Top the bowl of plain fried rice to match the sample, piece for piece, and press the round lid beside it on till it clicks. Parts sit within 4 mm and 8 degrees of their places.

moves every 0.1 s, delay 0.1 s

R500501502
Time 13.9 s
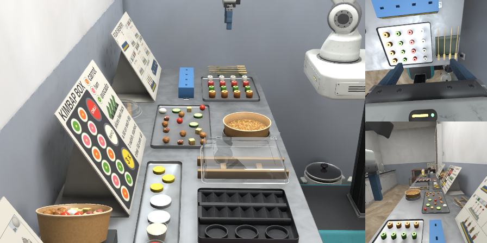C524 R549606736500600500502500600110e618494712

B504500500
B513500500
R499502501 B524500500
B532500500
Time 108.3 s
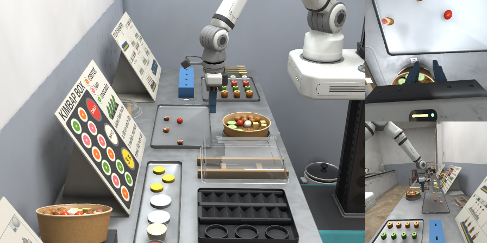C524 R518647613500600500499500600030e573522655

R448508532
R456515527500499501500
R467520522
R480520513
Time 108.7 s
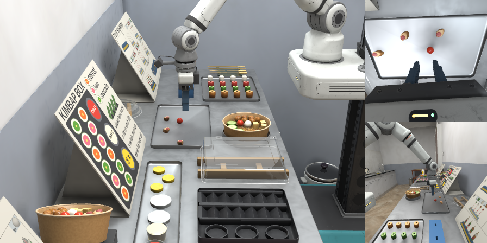C524 R500652624500600500497500600030e562531660

R491517506
R498510502
hold
hold
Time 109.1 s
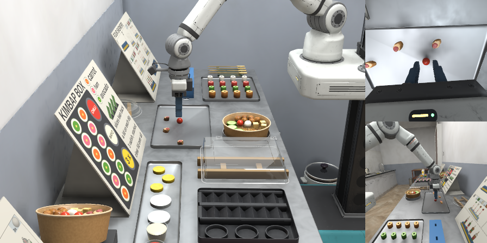C524 R497657626500600500497500600030e559535660

R501500501500499500500
hold
hold
R500506502
R500512502
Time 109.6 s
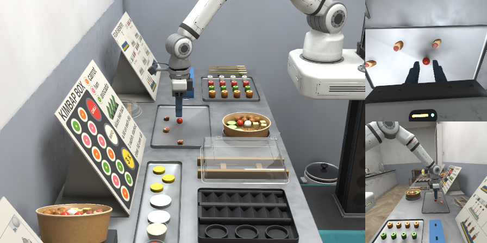C524 R497657626500600500496500600030e559535660

R500515501
R500514501
R501510501
R501505501500500500487
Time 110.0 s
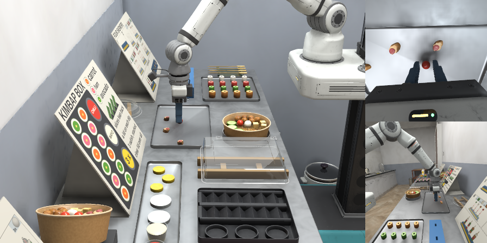C524 R497663626500600500496500600030e557538659

R501502501
hold
R500501501
R500499501
R500490501500500500497
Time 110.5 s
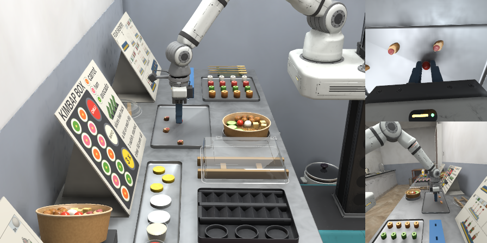C524 R497663626500600500496500600019e557538659

R502479501500499500500
R508469497500493500500
R516465491500486500500
R531469481500479500500
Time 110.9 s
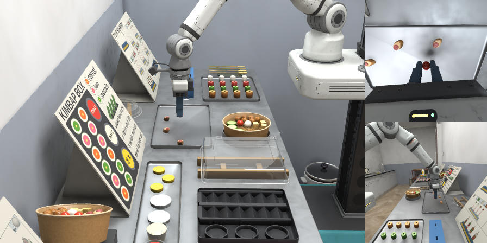C524 R499653624500600500490500599019e563530660

R545478472500475500500
R553488467500473500500
R555496467500472499500
R555500467500472499500
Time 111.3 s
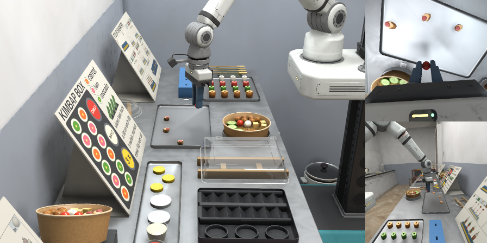C524 R518645612499600500454499589019e575521654

R554501467500472499500
R548502470500472500500
R540504476500473500500
R527508484499478499500
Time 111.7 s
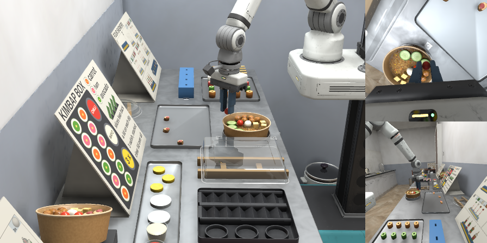C524 R539645599499600501422499563019e586518647

R515510491499485499500
R506507497500492500500
R502503500500497500500
hold
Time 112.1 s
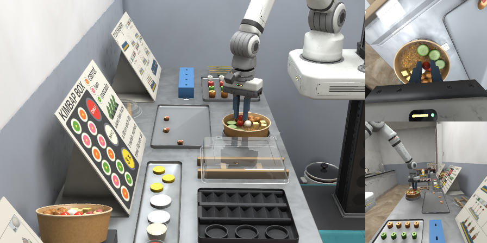C524 R545648595499600500412499547019e587518645

hold
R500508501
R501514500500499500500
R501515500500498500500
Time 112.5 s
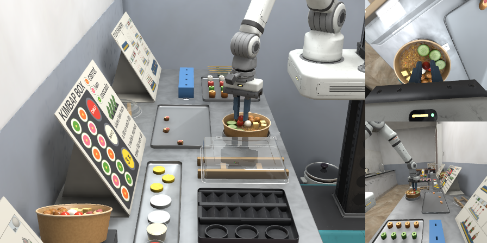C524 R545650595500600500412500547019e586520643

R500512501
R500508501
R499505501
hold
